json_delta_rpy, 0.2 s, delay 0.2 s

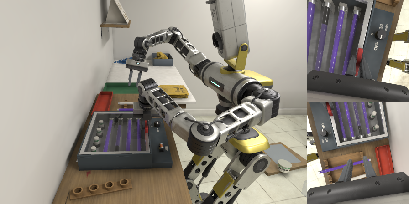R 424 -256 181, 26 23 -94, 95 -21 21, 30. L 421 -14 72, -6 -26 -96, -97 23 0, 11. Base. Camera 647 782 569, -28 -87 -42, -96 29 3

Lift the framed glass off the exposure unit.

{"left": {"position": {"x": -0.3, "y": 1.0, "z": 16.0}, "rotation": {"roll": -0.3, "pitch": -1.4, "yaw": 0.0}, "grip": 0.00}}
